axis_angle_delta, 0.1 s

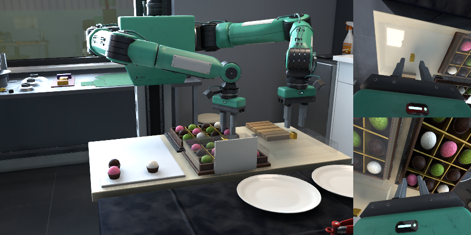R 551 179 806, 1 0 -100, -84 -54 0, 30. L 682 358 854, 0 -1 -100, 5 -100 1, 40. Base. Camera 1707 -236 1205, -94 19 -28, 20 98 -2

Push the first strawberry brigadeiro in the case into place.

right position: 0.0 0.0 0.0; gripper: 2.8
left position: 0.0 0.0 -0.5
base: 0.0 0.0 0.0
